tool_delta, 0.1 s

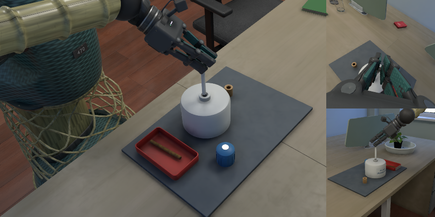R 29 553 709, 73 66 -20, -27 0 -96, 9. Camera 774, -9 70 71, 99 12 0

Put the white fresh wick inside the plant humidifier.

R488500511500500500498
